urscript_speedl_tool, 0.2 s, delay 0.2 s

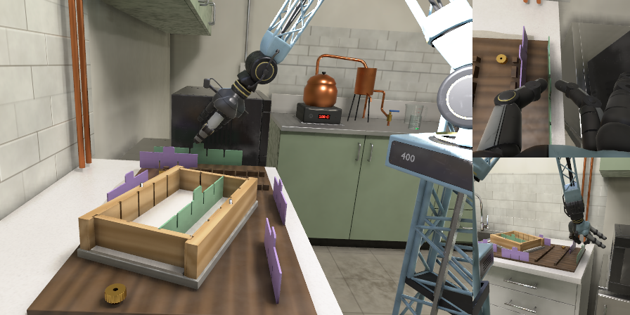R -98 223 1061, -62 78 7, 4 -7 100, 13, tips 0 -19 175, 30 123 159, 0 17 178, -30 125 157. Camera 331, 2 26 96, 100 -6 0

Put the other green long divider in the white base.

speedl(in_tool([-0.027, -0.002, 0.033, -0.03, 0.01, 0.02]), a=5)
rq_move(233)
set_thumb([0.000, 0.000, 0.000])
set_index([0.000, 0.000, 0.000])
set_middle([0.000, 0.000, 0.000])
set_ring([0.000, 0.000, 0.000])
